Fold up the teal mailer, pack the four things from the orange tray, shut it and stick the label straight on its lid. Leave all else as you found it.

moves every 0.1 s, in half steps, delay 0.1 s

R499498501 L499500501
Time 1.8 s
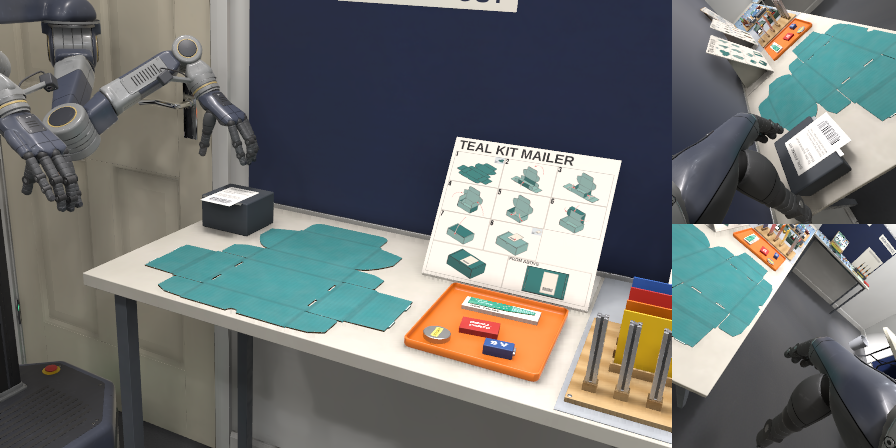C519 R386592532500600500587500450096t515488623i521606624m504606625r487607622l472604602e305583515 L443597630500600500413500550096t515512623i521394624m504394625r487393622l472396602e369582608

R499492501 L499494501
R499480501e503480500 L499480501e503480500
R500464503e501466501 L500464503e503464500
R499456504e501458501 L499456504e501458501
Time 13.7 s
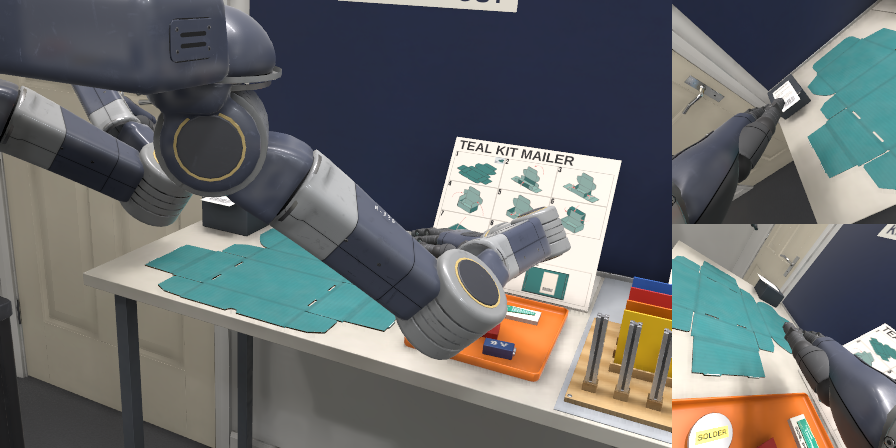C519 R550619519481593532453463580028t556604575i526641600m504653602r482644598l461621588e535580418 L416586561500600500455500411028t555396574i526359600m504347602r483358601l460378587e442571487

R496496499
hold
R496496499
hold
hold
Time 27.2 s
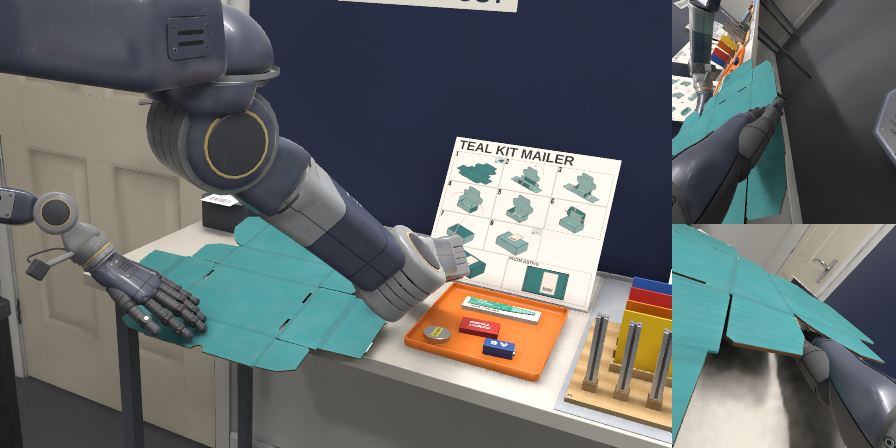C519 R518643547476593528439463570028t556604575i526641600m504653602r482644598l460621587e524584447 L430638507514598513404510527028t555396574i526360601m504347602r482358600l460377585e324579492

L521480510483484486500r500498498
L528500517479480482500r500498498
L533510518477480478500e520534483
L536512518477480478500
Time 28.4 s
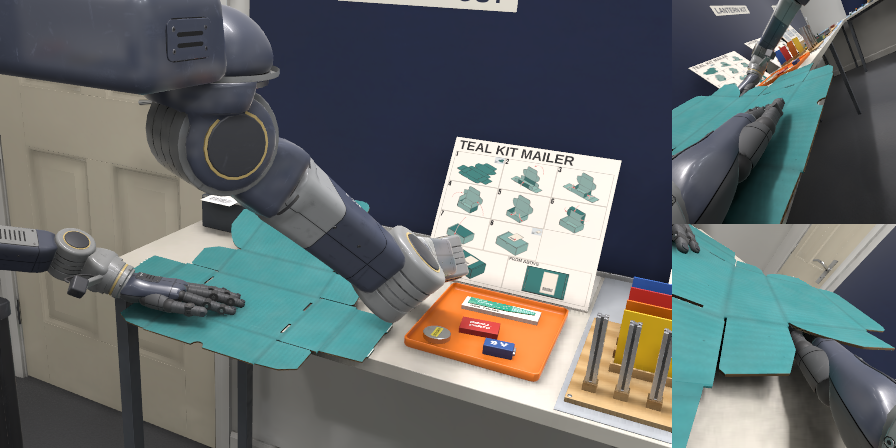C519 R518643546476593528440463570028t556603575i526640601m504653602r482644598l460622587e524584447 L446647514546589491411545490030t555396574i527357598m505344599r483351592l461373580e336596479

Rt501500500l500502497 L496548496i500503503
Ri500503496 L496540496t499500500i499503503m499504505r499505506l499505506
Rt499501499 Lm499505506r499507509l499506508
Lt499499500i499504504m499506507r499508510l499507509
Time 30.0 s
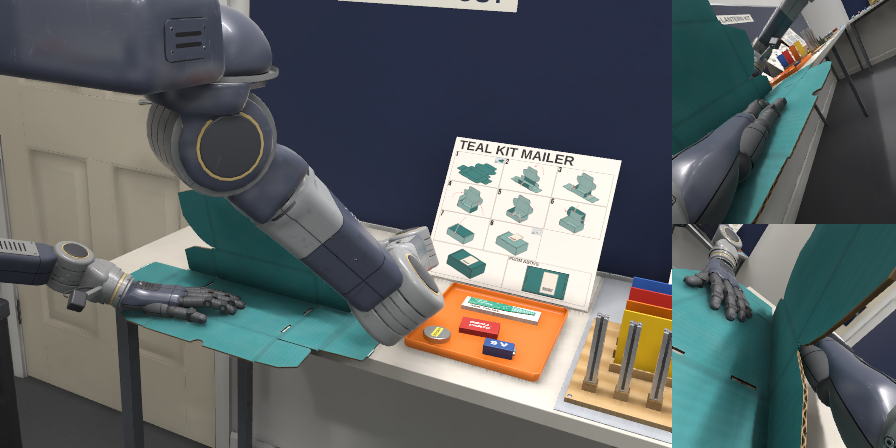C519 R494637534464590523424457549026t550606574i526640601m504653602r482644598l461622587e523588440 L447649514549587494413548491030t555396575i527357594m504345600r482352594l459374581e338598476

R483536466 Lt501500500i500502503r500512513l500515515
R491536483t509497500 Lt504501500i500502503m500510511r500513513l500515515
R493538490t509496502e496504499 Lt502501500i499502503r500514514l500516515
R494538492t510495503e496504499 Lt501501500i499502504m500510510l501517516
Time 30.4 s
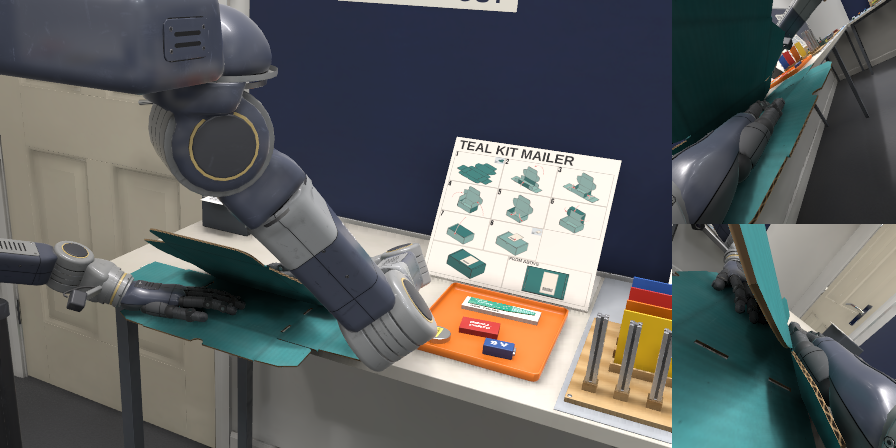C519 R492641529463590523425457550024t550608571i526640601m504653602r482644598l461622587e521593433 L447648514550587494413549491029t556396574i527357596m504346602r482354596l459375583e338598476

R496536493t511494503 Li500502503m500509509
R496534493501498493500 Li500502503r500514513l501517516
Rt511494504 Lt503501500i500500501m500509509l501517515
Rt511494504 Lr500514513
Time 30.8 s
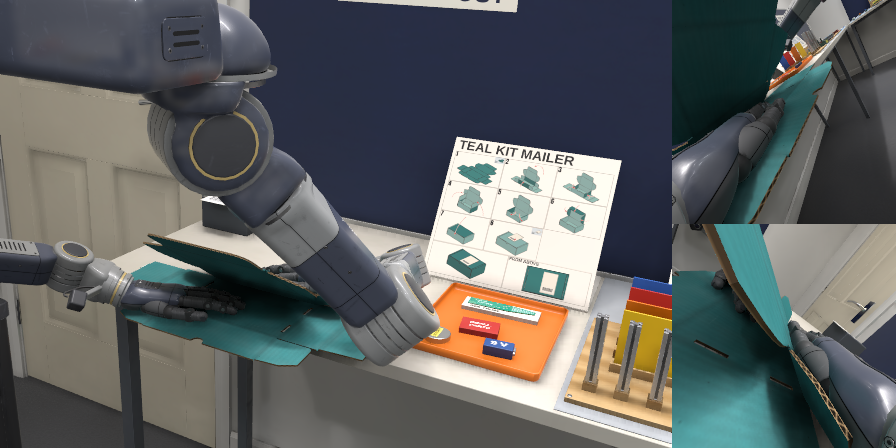C519 R492642529463591520425458551024t552607570i526640601m504653602r482644598l461622587e522592435 L447648514550586495414550491029t556397574i527357598m504347603r482355597l460376584e338598476

Rt511492507 Ll501518515
Rt513490508 Li500503504m500508508l501517515
Rt513489509 Li500501500l501518515
Rt514488509 Lt500499500i500504504r500513513
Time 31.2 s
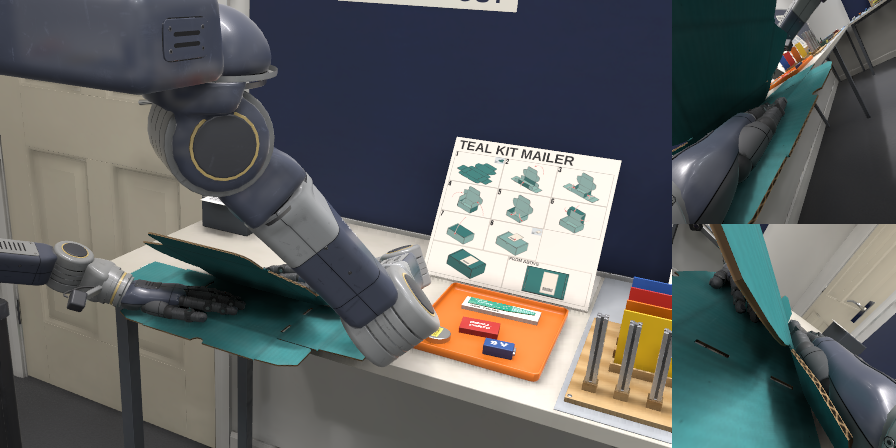C519 R492642529462590520426457551024t552607570i526641601m504653602r482644598l461622587e522592435 L447648514550586495414550491030t559398574i527357598m504347603r482355597l460377584e338598475

Rt514488510 Li500500499m500508507
Rt513489509 Lt497498500i500499499m500507507
Rt512489509
Rt512488510 Lt498499500i500499499m500507507l501518515
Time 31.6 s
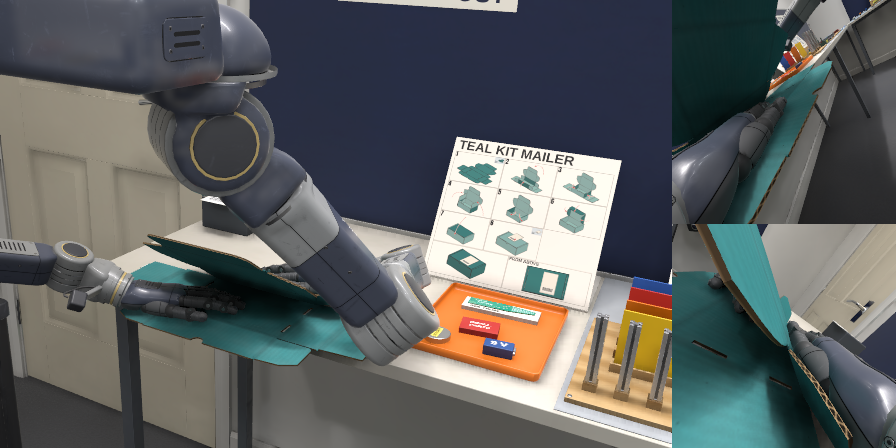C519 R492642529462590520426457552025t552607571i526641601m504653602r482644598l461622587e522592435 L447648514550586495414550491029t558397574i527357597m504347603r482355597l460377584e338598475

Lr500513512
Rt513488510
Rt513488510 Lt498499500m500507507l501519515
Rt512488510
Rt511489510 Lt500501500
Rt510489510 Lt500501500m500506507
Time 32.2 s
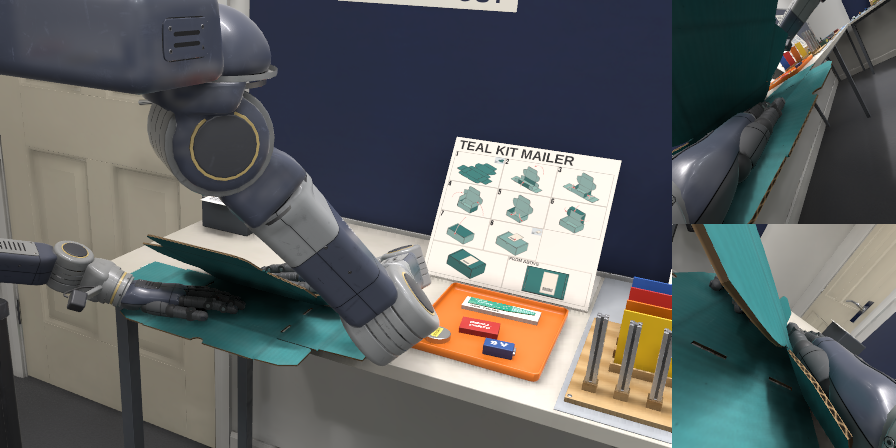C519 R492642529462590520426457552026t551606573i526641601m504653602r482644598l461622587e522592435 L447648514550587495413549491029t556396574i527356597m504347603r482355597l460377584e338598475

Lt499500500r501513512l501519516
Rt509490510
Rt509490510 Lt498499500m500506506
Rt508491510 Lm500505505l502520516
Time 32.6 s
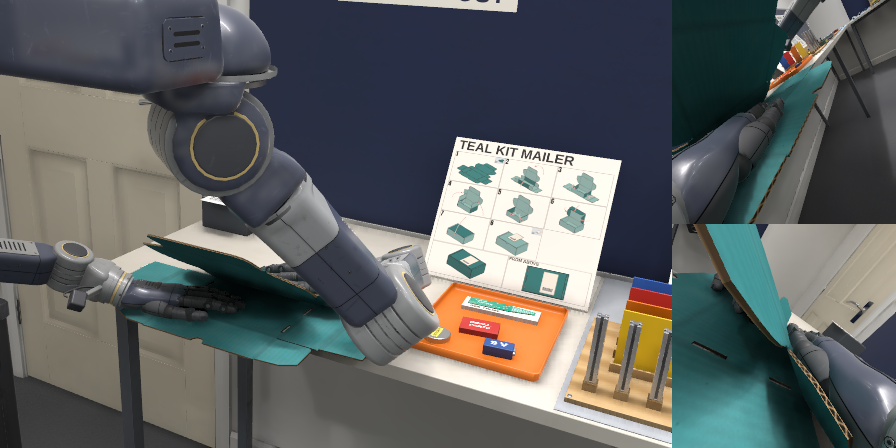C519 R491642529461590520426457551026t550606573i526641601m504653602r482644598l460622586e522592435 L447648514550587495413549492029t554396574i527356597m504347603r482355597l459377584e338598476

Rt507491510
hold
Rt507490510
Rt508490510l500501498
Rt509489510
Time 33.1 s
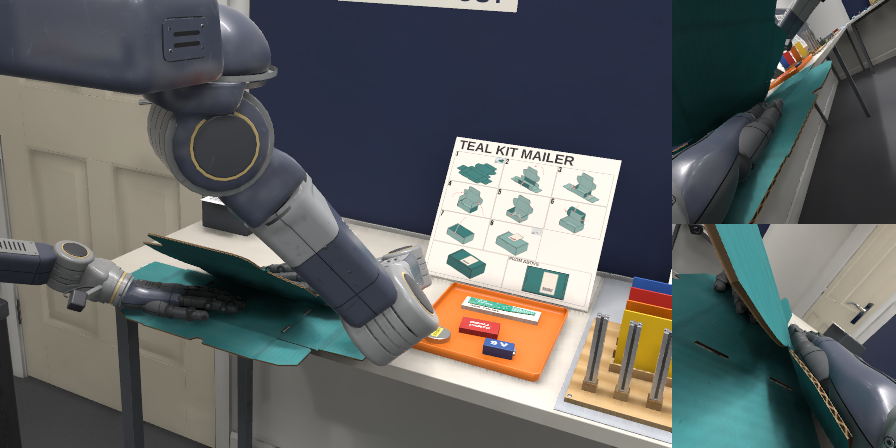C519 R491642528461590520426456551026t547606574i526641601m504653602r482644598l460622586e522592435 L447648514550587495413549491028t553395574i527356597m504347602r482355597l460377585e338598476

Rt509490509 Ll502520517
Rt509491509l499502497 Lr501513513
Rt509492509 Lt501500500l502521517
Rt510492508 Ll502521517
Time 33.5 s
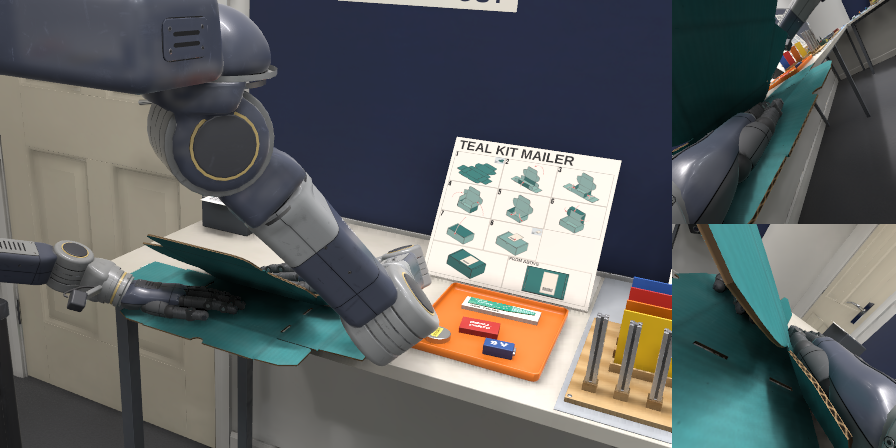C519 R491642528462590520426457551026t547606575i526641600m504653602r482644598l461621588e522592435 L447648514550587495413549491029t554395574i527356597m504347602r482355597l460377584e338598476

Rt509492508 Lt502500500m499505505
Lt502501500r500513512
Rt510491508
Rt511490508 Lt501501501
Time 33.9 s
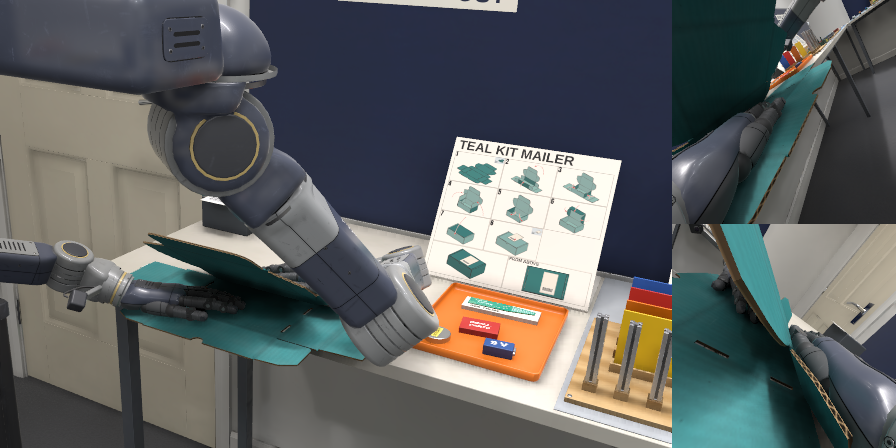C519 R491642528461590521425456551025t546607574i526641600m504653602r482644598l460621588e522592435 L447648514550587495413549491030t557397574i527356597m504347602r482355597l460377585e338598476

Rt512490509
Rt513490508 Lt499500501m500504505
hold
hold
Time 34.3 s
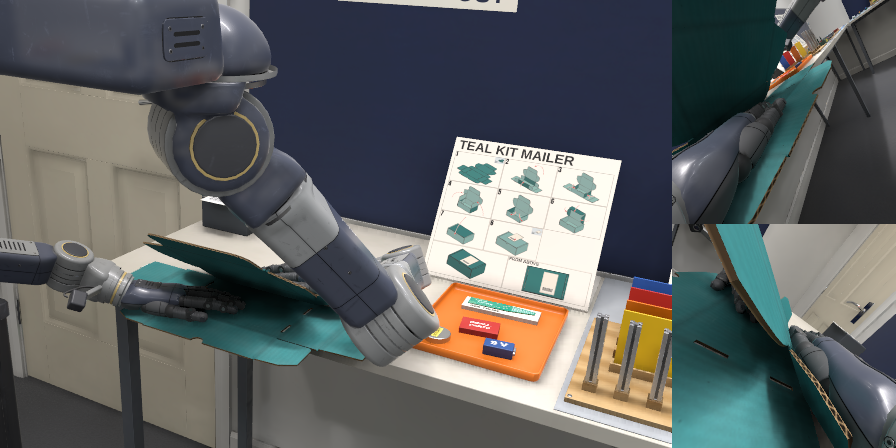C519 R492642529462590521426457551026t546606575i526641600m504653602r482644598l460621587e522592435 L447648514550587495413549492030t556397575i527356597m504347602r482355597l460377585e338598476

Rt513490508 Lt500500499m499504504
Rt513490508 Lm499503503r501513513
Lt500499499l502521516
Lt499499500m500504504r501514513
Rt514490507 Lt499499500r500513512
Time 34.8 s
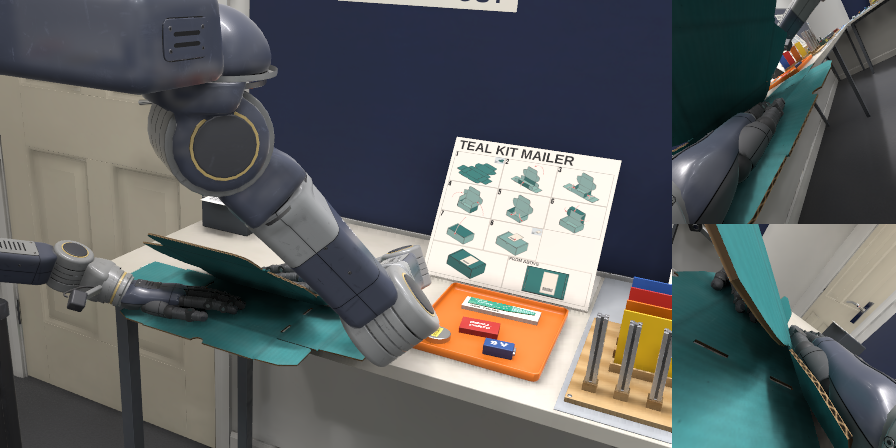C519 R492642529462590521426457551026t546606575i526641600m504653602r482644598l460621587e522592435 L447648514550587495413549492030t556396574i527356597m504347602r482355597l460377585e338598476

Lt499500500
Rt514491507 Lr500513512
Lt501500500l501521517
hold
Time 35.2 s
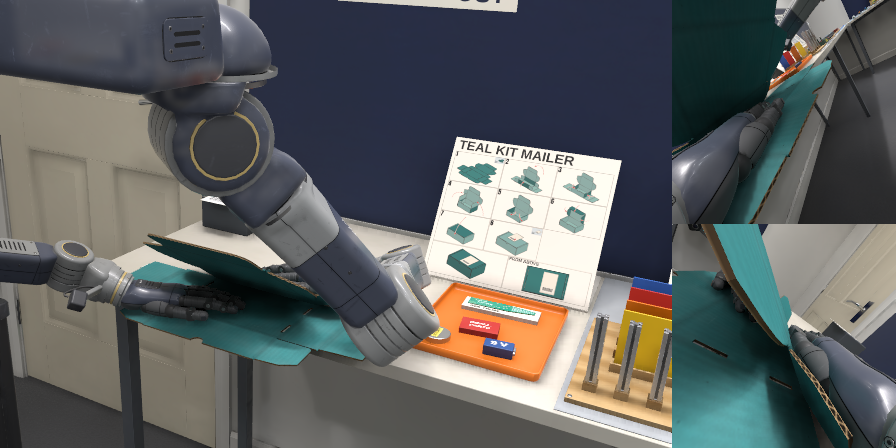C519 R492642529462590521426457551026t547606574i526641600m504653602r482644598l460621587e522592434 L447648514550587495413549492029t555396574i527356597m505347602r482355597l460377585e338598476

Rt514490507
Ll502522517
Rt515489507
Rt516489507 Lr501514513
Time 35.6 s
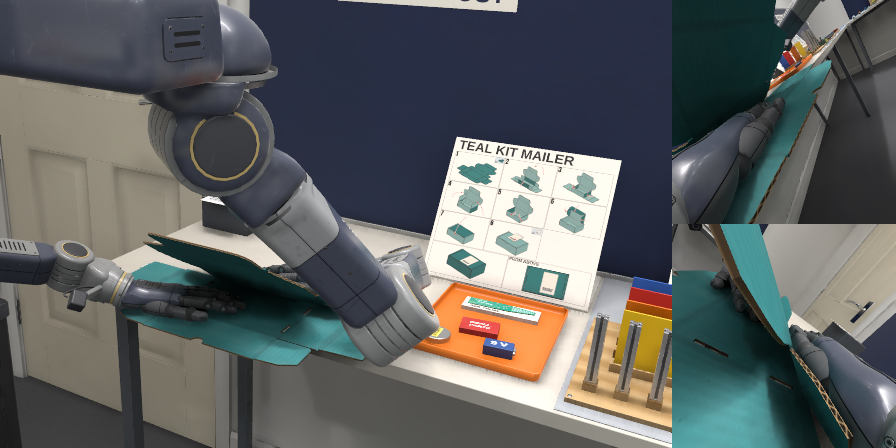C519 R492642529462590521426457551025t546606574i526641600m504653602r482644598l460622587e522592434 L447648514550587495413549492029t556396574i527356597m504347602r482355597l460377584e338598476

Rt515490507 Lm499503503
hold
Lt499500501
Rt514491506 Lm500503504
Rt515491506
Rt514492506 Lt501500500
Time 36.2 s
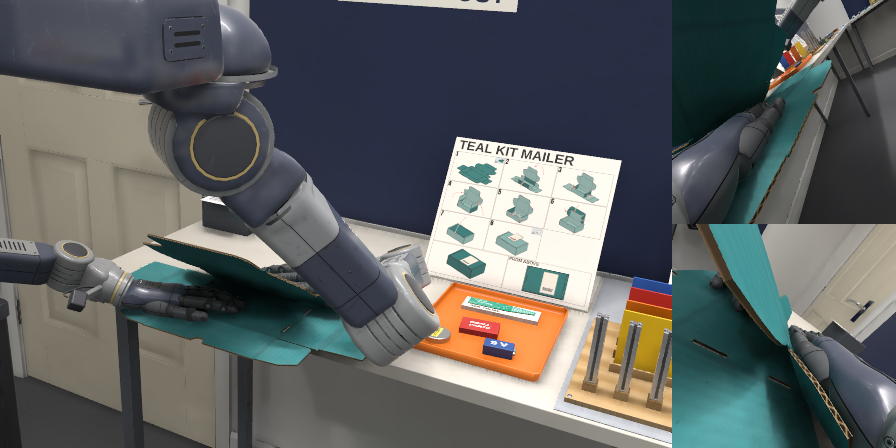C519 R492642529463591520426458552026t546606575i526641600m504653602r482644598l460622587e522592435 L447648514550587496413549492030t556396575i527356597m504347602r482355597l460377585e338598476

Rt514491505
R494530492t514492505 Lt499500500m500503503
R494520492t514491506 Lt497499500
R494508492 Lt496498500
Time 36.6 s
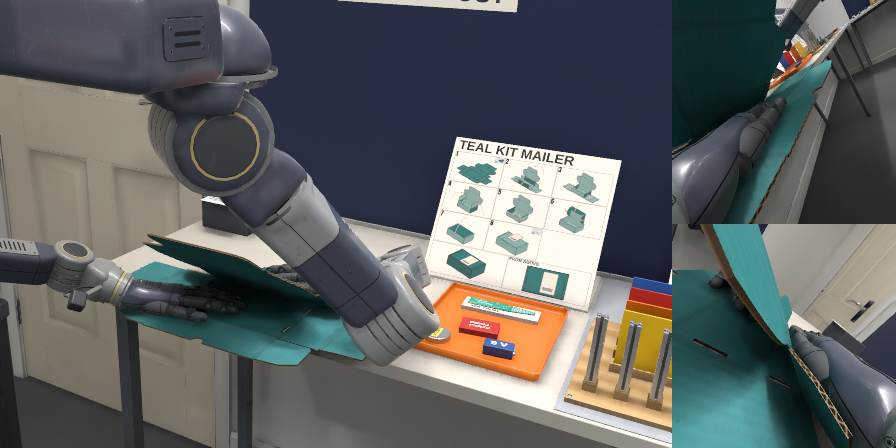C519 R492642529463591520425458552026t546606574i526641600m504653602r482644598l460622587e522592435 L447648514550587496413549492030t557397575i527356597m504347602r482355597l460377585e338598476

R494492497t514492505 Lt498499500
R499480504507496496500t515492504 Lt499500499m499503503l501521517
R506476520507496499500t512494503 Lt498499499
R512480531506498500500t511496500i500500499l500502497 Lt501501499
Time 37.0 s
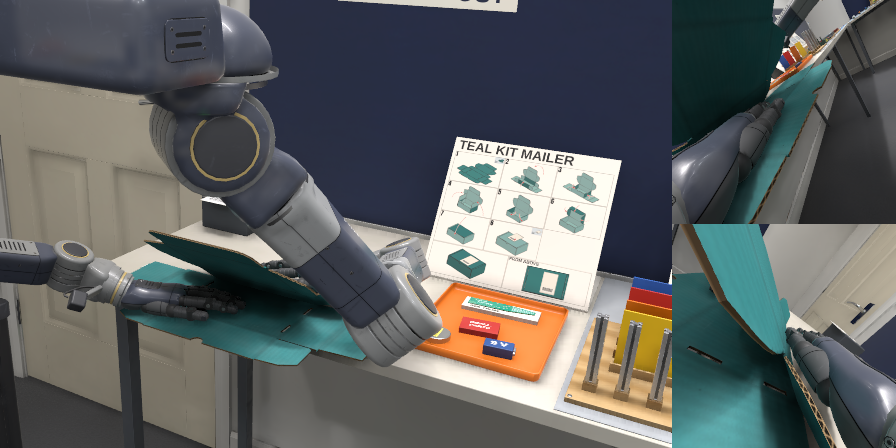C519 R492638530464591521424458550031t553601579i526641600m504653602r482644598l460622587e523591436 L447648514550587496413549492028t553395574i527356597m505347602r483355597l460377585e338598476

R517486537t504500498l500501498 Lt500501500r500514513
R522490538504500501500t503501497i500500499 Lt500500501
R523494534t496504497i501504495 Lt501500500
R527498527501500499500t494503499 Lt502500500
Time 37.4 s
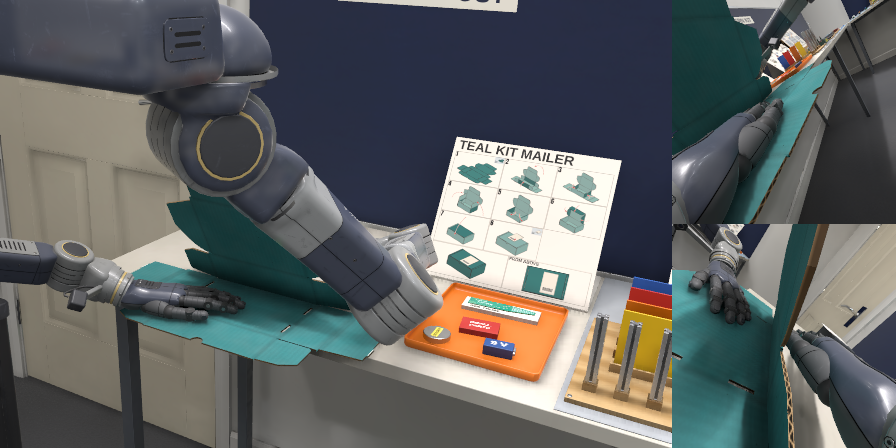C519 R495635537463590523425456549031t559600578i526639603m504653602r482644598l461621588e523588442 L447648514550587495413549492029t554396574i527356597m504347602r482355597l460377585e338598476

R533500518500500497500t497503498 Lt502501500
R537502511t500502498e509478520 Ll501522517
R545500502499504499500i500503496
R556500488497508497500
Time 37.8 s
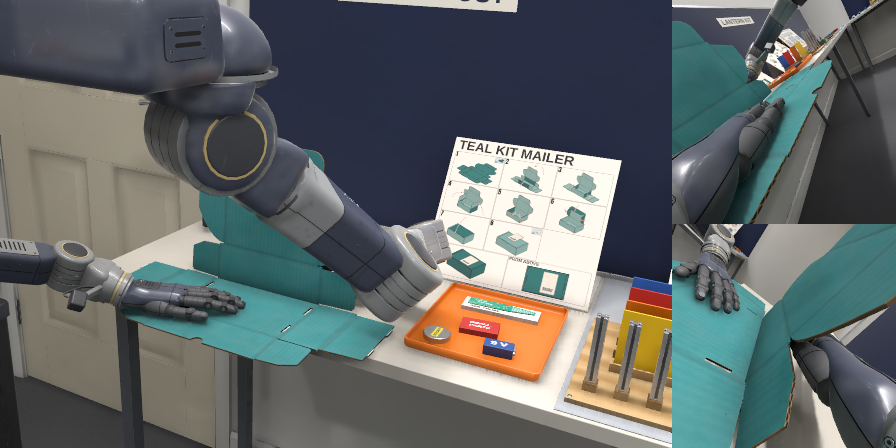C519 R502635541463590524424456548028t556603575i527640601m504653602r482644598l461621588e524583448 L447648514550587496413549492029t556396574i527356597m504347602r482355597l460377585e338598476

R569502472499514499500 Lm499502503
R580500461500518500500t501500500
R587500451500520500500e522504443
R590500448500520500500t499500500e522500443 Lt499500500
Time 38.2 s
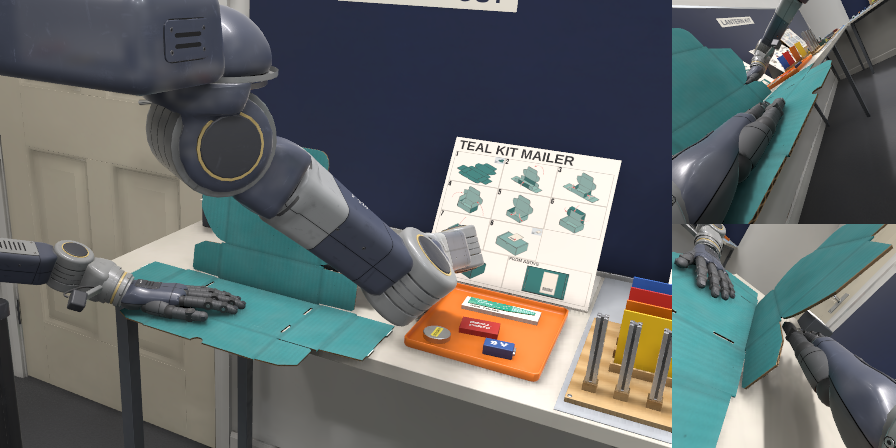C519 R520634534467591527430457557028t557603574i526640601m504653602r482644598l461621588e529583438 L447648514550587496413549492030t556396574i527356597m504347602r482355597l460377585e338598476

R588500447500520500500t497501500e516500449 Lm500501502
R586500447499520499500e511500452
R569498444499518499500t499501500e508506446
R545498437497516500500e502512435 Lt499499500
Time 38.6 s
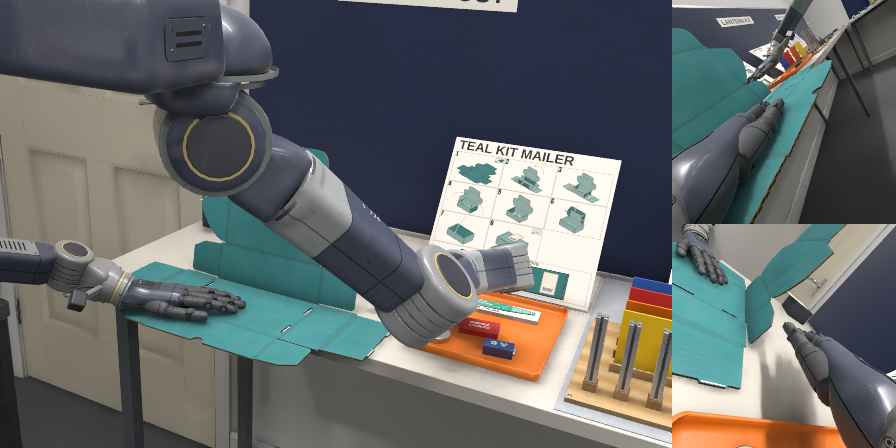C519 R539634521472591532440458568027t554604575i526640601m504653602r482644598l461621588e531584426 L447648514550587496413549492030t555396574i527356597m504346602r482355597l460377585e338598475

R510498424494512500500 Lt500499500m500503503l502522517
R479496415493508501500 Lm500502501
R459494413493504501500t501500500 Lt501500500m500502502
R451494413493504501500t499500500e452528409 L487542493t502501500m500501500
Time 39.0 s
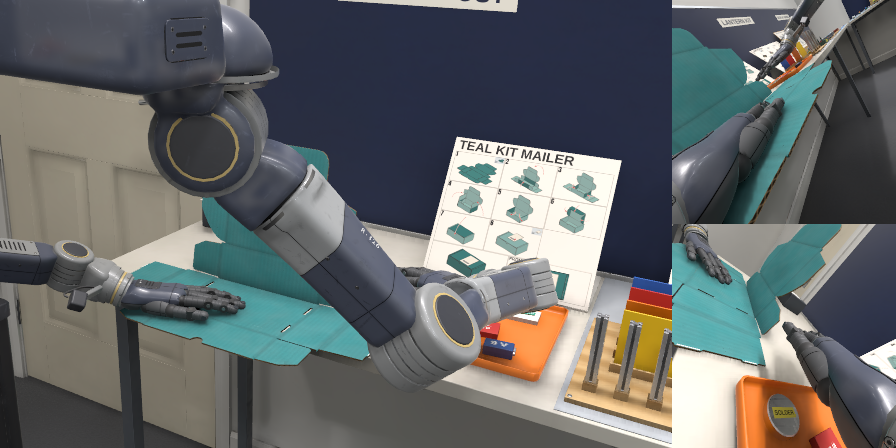C519 R541633506474591531446460574028t556604574i526640601m504653602r482644598l461621588e528589412 L447648514550587496413549492029t555396574i527356597m504347603r482355598l460377585e338598475

R441492417490506502500e442524413 L487528493t500500501m500501500
R431492427487510504500e431526424 L487512493t501501501m500501500
R422496440486512506500e426526439 L487488493t499500500m500500499r501512511
R415498456486512506500e424524451 L482468493489504514500m500499497r501510509
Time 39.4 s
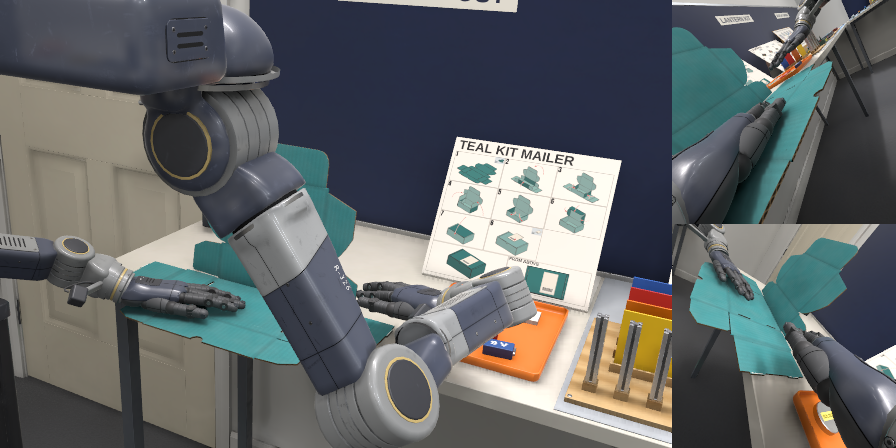C519 R526631486475593526452465580028t555604574i526640601m504653602r482644598l461621588e509597389 L447645514547588494412546491028t557397575i527356597m504350606r482360602l459382590e335596479

R416498480489510503500e451504461 L459468493493510513500m500497496r501505505l502513509
R422500502493506501500e512464453 L435476492499516510500r500498499l502505503
R428506516497502503500e548450463 L419482491503522508500r500492493l502499499
R432510523e547462487 L412486493504524507500r500492492l500485489
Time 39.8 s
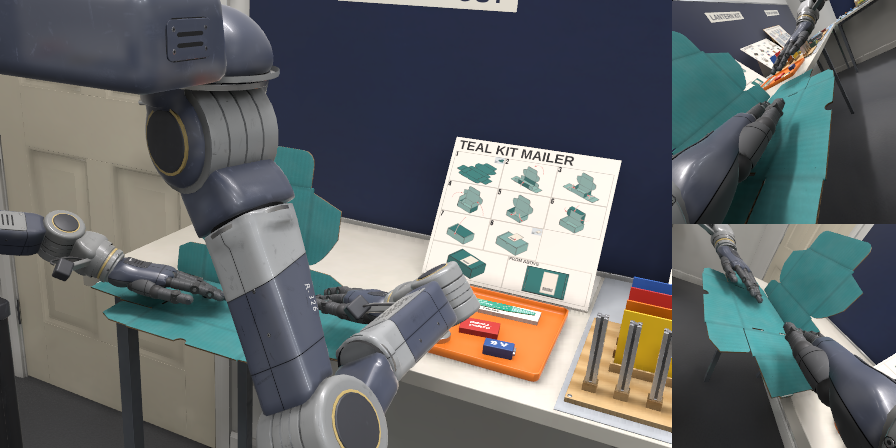C519 R510631483475594521458470586028t555604574i526640601m504653602r482644598l461621587e505595382 L439640513541590489409541497028t555396574i527356597m504350607r483366609l462396601e329590481

R434510530e544474507 L407490498506524506500m500496496r500493493l498483487
R432510532500500500500e547476518 L404490501507526504500r500495494l497486488
R434510533e548478528 L401490504506526506500
R435512535e536492538 L400490508506526506500m500498497
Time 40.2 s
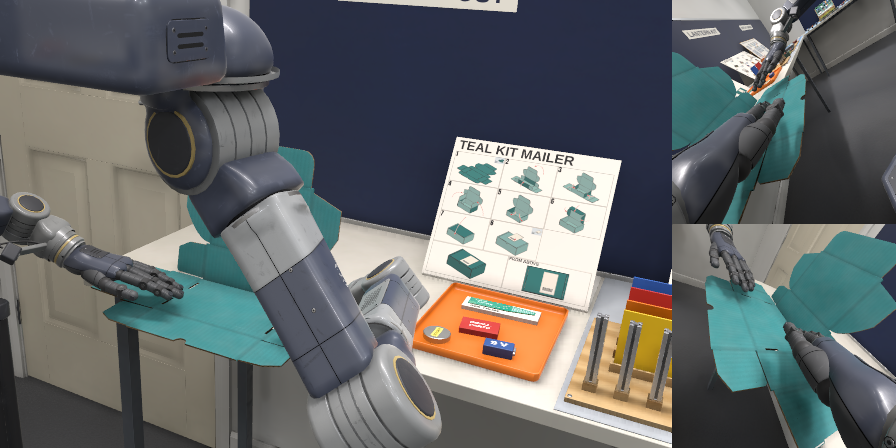C519 R495633490474594520459470586028t555604574i526641601m504653602r482644598l461621587e516588382 L418637513536593487409538516029t555396574i527356597m504349605r483357600l461379588e321582478

R435512535 L398490513506526506500m500498497
R438510535 L400490514507524504500
R448508530 L414492514507520504500
R459508522 L435494512504516504500e487472513
